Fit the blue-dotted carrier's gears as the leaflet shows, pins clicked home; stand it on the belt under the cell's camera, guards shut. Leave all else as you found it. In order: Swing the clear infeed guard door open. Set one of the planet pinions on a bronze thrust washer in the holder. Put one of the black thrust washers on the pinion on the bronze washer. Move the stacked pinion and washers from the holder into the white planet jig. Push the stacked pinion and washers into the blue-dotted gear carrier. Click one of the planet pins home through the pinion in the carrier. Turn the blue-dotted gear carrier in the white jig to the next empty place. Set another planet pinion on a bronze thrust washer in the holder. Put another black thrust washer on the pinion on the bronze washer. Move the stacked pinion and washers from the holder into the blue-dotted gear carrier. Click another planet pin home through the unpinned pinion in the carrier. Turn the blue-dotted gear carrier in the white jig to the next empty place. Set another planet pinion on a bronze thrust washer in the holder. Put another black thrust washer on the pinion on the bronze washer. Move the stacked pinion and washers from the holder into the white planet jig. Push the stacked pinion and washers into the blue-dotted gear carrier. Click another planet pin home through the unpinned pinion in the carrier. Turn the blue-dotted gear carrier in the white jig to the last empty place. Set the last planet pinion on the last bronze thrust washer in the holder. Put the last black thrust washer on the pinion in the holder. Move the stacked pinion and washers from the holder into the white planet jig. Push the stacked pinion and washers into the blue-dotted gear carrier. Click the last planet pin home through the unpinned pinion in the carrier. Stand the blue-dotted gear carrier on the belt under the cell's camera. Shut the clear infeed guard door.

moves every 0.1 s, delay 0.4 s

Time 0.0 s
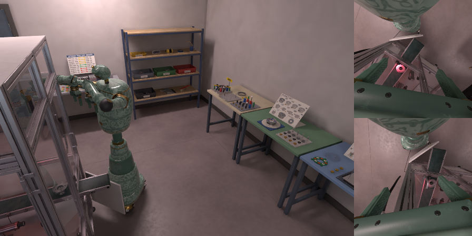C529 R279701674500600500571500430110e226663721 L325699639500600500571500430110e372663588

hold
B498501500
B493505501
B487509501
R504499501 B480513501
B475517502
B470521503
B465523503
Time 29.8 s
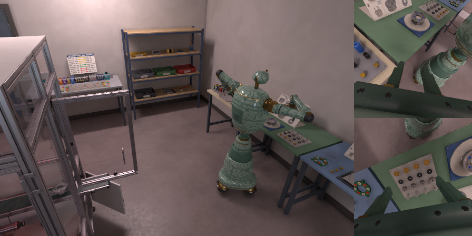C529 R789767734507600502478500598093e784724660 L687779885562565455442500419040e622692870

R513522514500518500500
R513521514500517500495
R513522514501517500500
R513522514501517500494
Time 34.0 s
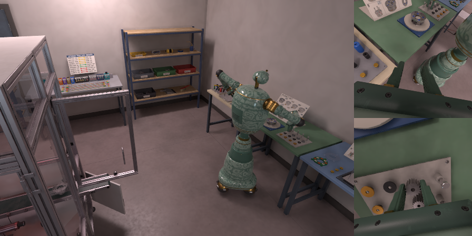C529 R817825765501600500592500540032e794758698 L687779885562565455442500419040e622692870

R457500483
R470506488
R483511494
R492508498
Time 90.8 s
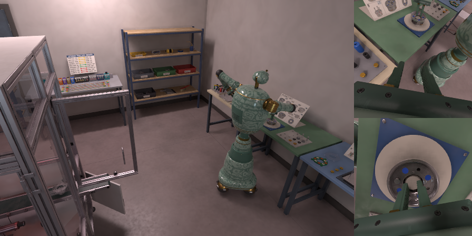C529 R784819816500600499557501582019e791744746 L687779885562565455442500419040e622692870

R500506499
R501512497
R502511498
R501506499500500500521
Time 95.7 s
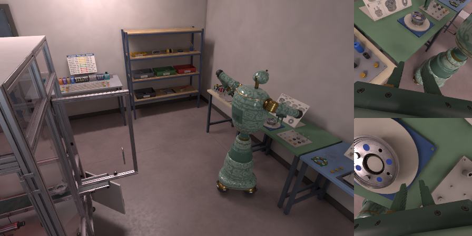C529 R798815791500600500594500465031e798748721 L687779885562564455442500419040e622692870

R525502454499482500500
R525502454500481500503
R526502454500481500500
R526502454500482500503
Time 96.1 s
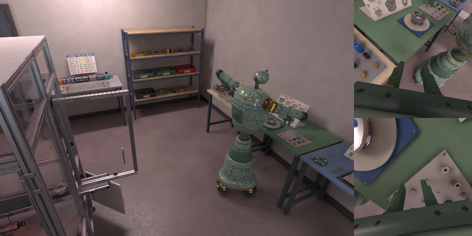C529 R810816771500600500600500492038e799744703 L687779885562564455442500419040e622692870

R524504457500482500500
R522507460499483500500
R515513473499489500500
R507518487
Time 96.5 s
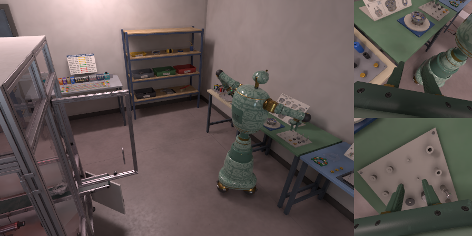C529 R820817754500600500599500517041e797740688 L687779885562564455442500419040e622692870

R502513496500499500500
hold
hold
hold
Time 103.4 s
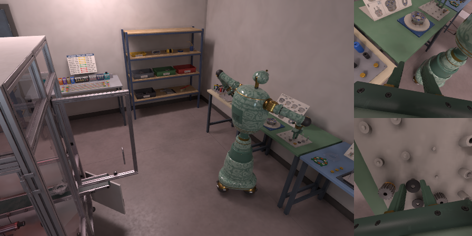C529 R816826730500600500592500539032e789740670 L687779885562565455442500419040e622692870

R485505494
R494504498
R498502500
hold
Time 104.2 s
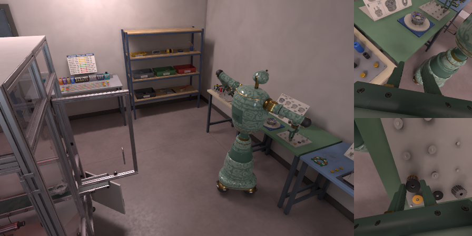C529 R802823725500600500592500539032e783737661 L687779885562565455442500419040e622692870

hold
hold
R500500500
R500506500
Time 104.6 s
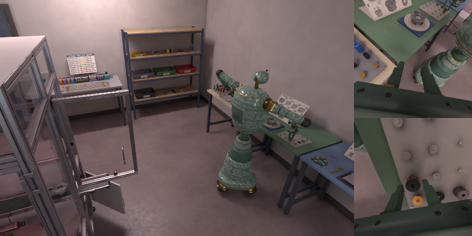C529 R802824725500600500592500540042e783738661 L687779885562565455442500419040e622692870

R500512500
R500515500
R500514500
R500509499
hold
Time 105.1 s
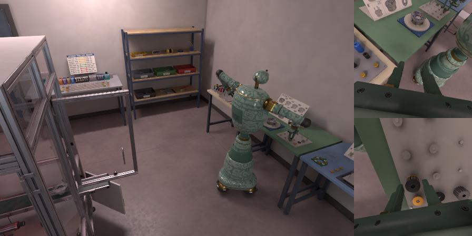C529 R802825725500600500592500539042e783739662 L687779885562565455442500419040e622692870

hold
hold
R500499500500500500483
hold
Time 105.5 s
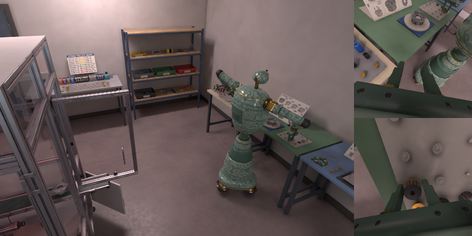C529 R802831724500600500592500539042e784741663 L687779885562565455442500419040e622692870

hold
hold
R499497500
R499491500
R500490500500500499490
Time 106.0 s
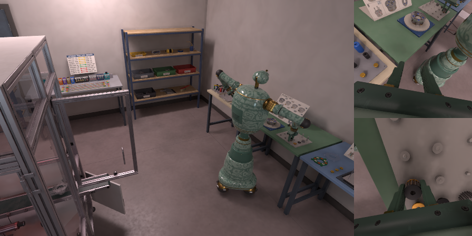C529 R802831724500600500592500539032e784741663 L687779885562565455442500419040e622692870

R500494500
hold
hold
hold
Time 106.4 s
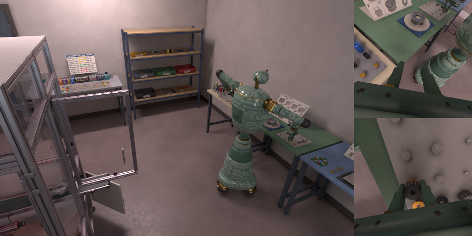C529 R802829724500600500592500539032e784740663 L687779885562565455442500419040e622692870

R498495513e508498509
R496491527
R495493539500501500500
R493497548
R492498552500501500500
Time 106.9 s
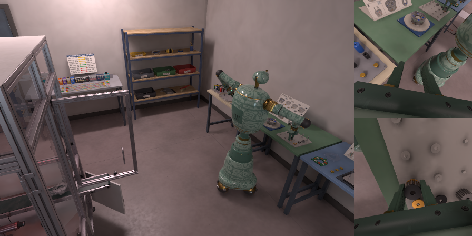C529 R802828724500600500592500540032e783740662 L687779885562565455442500419040e622692870

R493498553500501500500
R492499553
R492500554501501500500
R492499554501502500500
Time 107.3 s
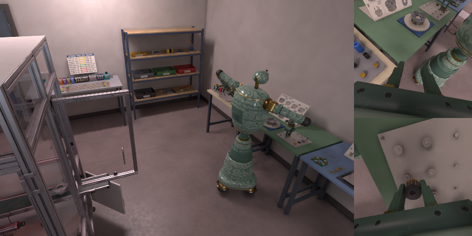C529 R800826740500600500592500539032e791742674 L687779885562565455442500419040e622692870

R492499553
R492499554500501500500
R493499552500501499500
R495499541501501499500
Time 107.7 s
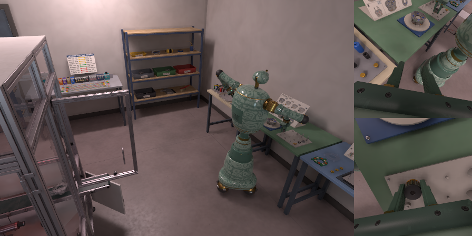C529 R796826763500600499593500537032e797747694 L687779885562565455442500419040e622692870

R497500527
R498502517
R498503512
hold
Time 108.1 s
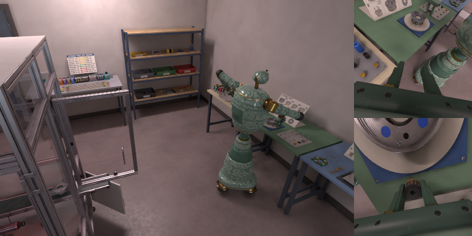C529 R793826786500600499594501535032e798750717 L687779885562565455442500419040e622692870

hold
hold
hold
R500500500
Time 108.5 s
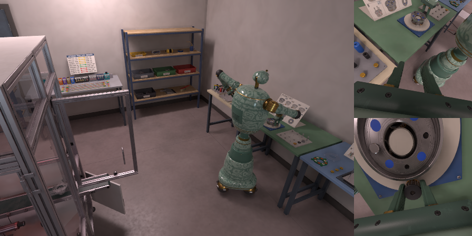C529 R791827795500600500594500535032e796751726 L687779885562565455442500419040e622692870

hold
R500504500
R500508499
R500508499
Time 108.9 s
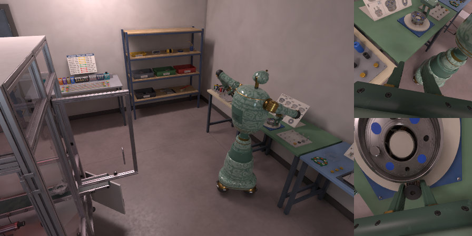C529 R791827796500600500594500535032e796752726 L687779885562565455442500419040e622692870

R500505500500500500511
hold
hold
hold
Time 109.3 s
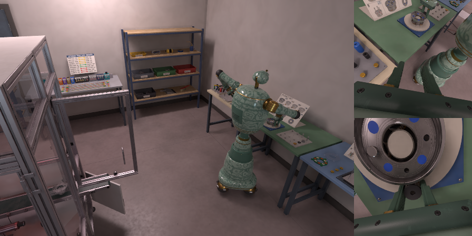C529 R791829796500600500594500535032e795753726 L687779885562565455442500419040e622692870

hold
hold
R504500487501500500500
R508499476503500501472
R506499481
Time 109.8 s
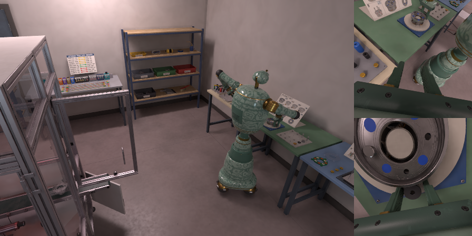C529 R791830796500600500594500535043e795753726 L687779885562565455442500419040e622692870

R502499493
hold
R499500502
R497500506
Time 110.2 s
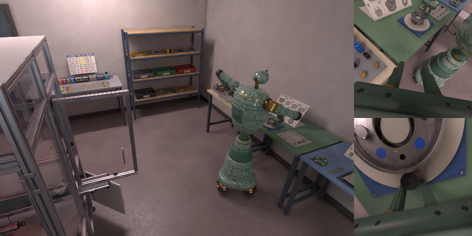C529 R794830790499600502594500534018e796753720 L687779885562564455442500419040e622692870

R495500511
R495500514
R495500515
R494500515
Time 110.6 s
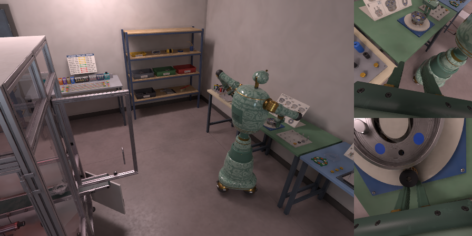C529 R794830790499600502594500535015e796753718 L687779885562564455442500419040e622692870

R494500514501500500500
R497500508506500502500
R499499503511500504500
R500499499513500505500
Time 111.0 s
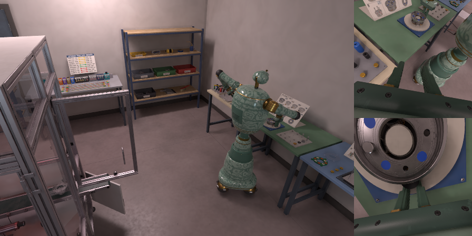C529 R791830796499600502594500534015e795754724 L687779885562565455442500419040e622692870

R501498499513500505500
R501498499514500505500
R500498500514500504500
R500497499514500504500
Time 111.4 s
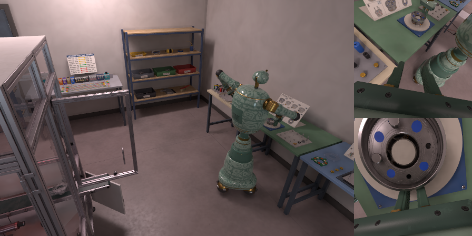C529 R790830799495599513594500535015e795756723 L687779885562565455442500419040e622692870

R500497499513500504500
R500498500508500503500
hold
R500500500
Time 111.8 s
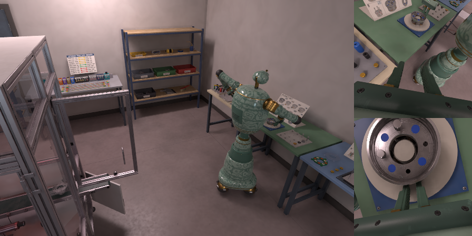C529 R790829799488594532594500535015e793760711 L687779885562564455442500419040e622692870

hold
hold
R499500502
R499501504
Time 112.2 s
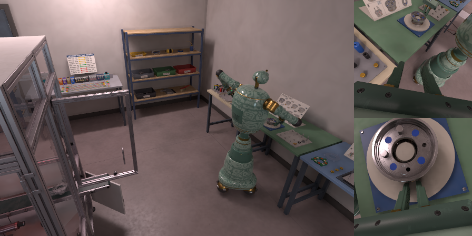C529 R790828799485590541594500535015e792762705 L687779885562565455442500419040e622692870

R498501505
R498501505
hold
hold
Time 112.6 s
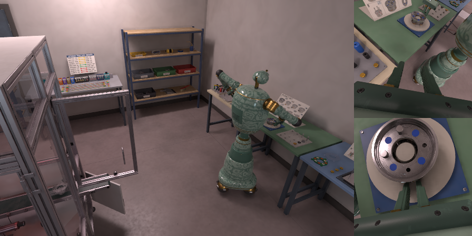C529 R790829799485590541594500535015e792763706 L687779885562565455442500419040e622692870

hold
R504494489
R508487478
R509475475
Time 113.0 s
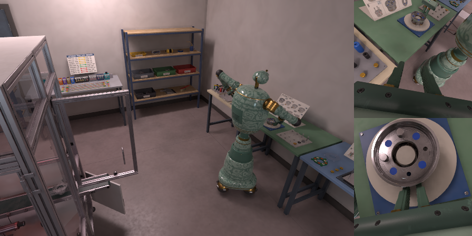C529 R789829801485590541594500535015e792763708 L687779885562565455442500419040e622692870

R510466475
R518470473497500499500
R525480470494500498503
R532491467492499498500
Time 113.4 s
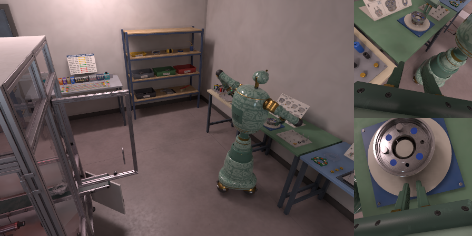C529 R792825795485590541594500535015e792761703 L687779885562565455442500419040e622692870

R536497464491498497505
R538499463490499497500
R538500463490499497500
R538500463490499496500
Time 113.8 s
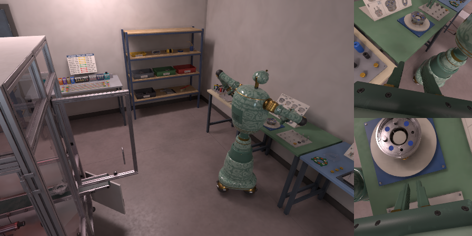C529 R800815783487592536594499535018e795752693 L687779885562564455442500419040e622692870

R538500463490499496503
R538499464490499496500
R539499463490499496500
R538500463490499496500
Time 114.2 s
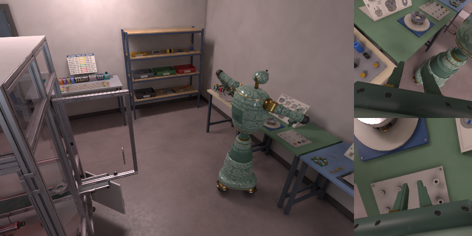C529 R817814767491597522593500537020e796745689 L687779885562565455442500419040e622692870

R536501466491499496500
R525507476493499497500
R512512488496499498503
R504509496
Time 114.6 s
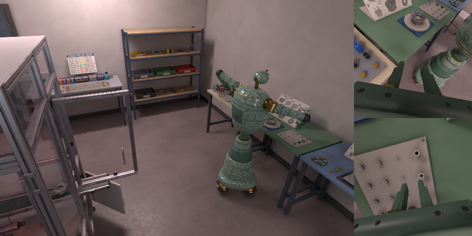C529 R834814751496600508592500538023e797740688 L687779885562565455442500419040e622692870

hold
R500500500
hold
hold
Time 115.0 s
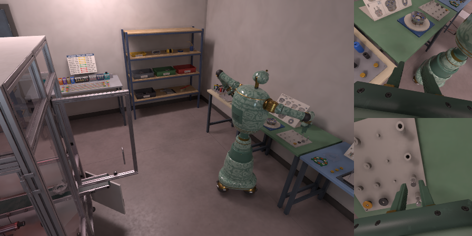C529 R843818743500600500592500540026e798739690 L687779885562565455442500419040e622692870

hold
R500504499
R500509497
R500509498
R500506499
R500503500
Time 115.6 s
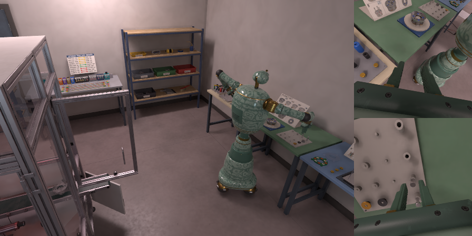C529 R844818743500600500592500540026e798740690 L687779885562565455442500419040e622692870

hold
hold
R500499500500500500474
hold
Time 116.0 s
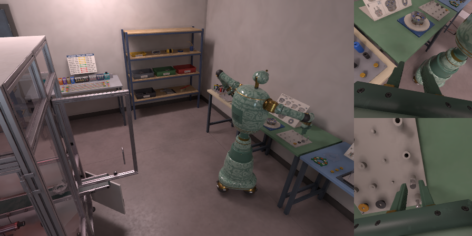C529 R844822742500600500592500540026e798741691 L687779885562565455442500419040e622692870

hold
hold
R500498500
R500487500
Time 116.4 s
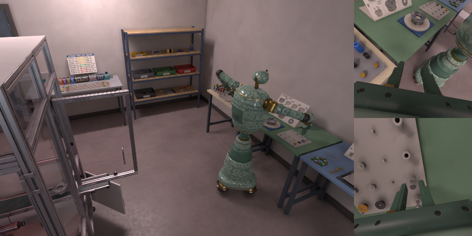C529 R844822742500600500592500540018e798742691 L687779885562565455442500419040e622692870

R499477501
R493475507
R487479514
R478485525
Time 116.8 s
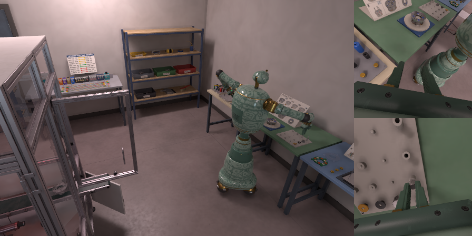C529 R844821742500600500592500540012e798742691 L687779885562565455442500419040e622692870

R471491534
R468493538
R467493538e504504518
R467493538
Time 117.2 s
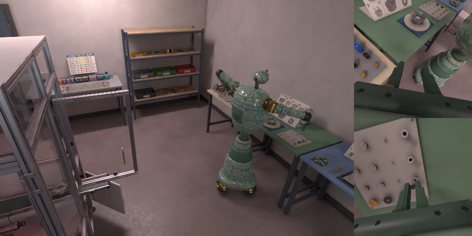C529 R840811746501600500592499539012e798737689 L687779885562565455442500419040e622692870

R467494538
R468494538
R468495538
R468496538500501501500
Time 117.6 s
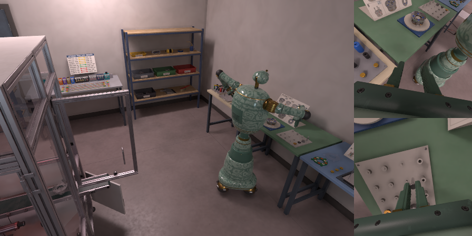C529 R826808762500600500592500540012e800737695 L687779885562565455442500419040e622692870

R468498538500502500500
R467499538500502500500
R467500538500502500500
R467500538501502500500
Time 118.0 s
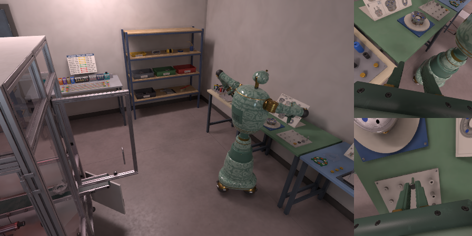C529 R812806779500600500592500539012e801737706 L687779885562565455442500419040e622692870

R468500536501502500500
R475503529e491509529
R483506520500501500500
R491505510
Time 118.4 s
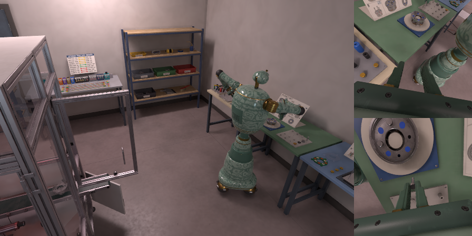C529 R797806795500600499593500536012e801739721 L687779885562565455442500419040e622692870

hold
hold
hold
R500504499
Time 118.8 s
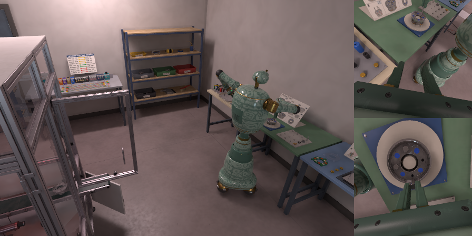C529 R788807806500600499594500534012e797742734 L687779885562565455442500419040e622692870

R501508499
R501510499
R500510499
R500512499
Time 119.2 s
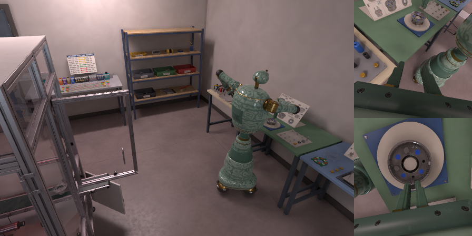C529 R787808807500600500594500534012e796743735 L687779885562565455442500419040e622692870

R500513499
R500512500
R500510500
R500507499
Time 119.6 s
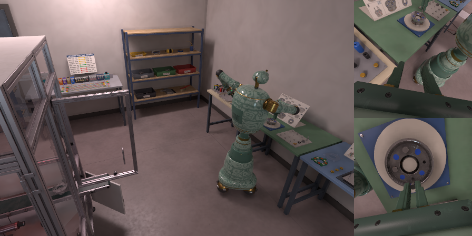C529 R788812806500600500594500534012e796745735 L687779885562565455442500419040e622692870

hold
hold
R500504500
R499505501
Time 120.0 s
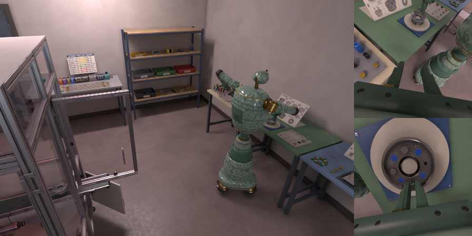C529 R788816806500600500594500534012e795747735 L687779885562565455442500419040e622692870

R498506501
R498508501
R498511501
R499513501
R499512501
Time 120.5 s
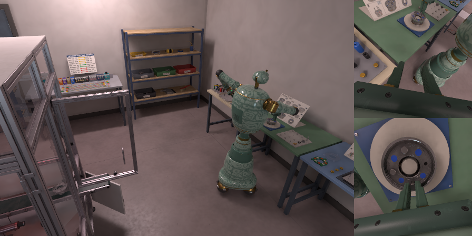C529 R787817807500600500594500534012e795747736 L687779885562565455442500419040e622692870

R499511501
R498511501
R498511501
hold
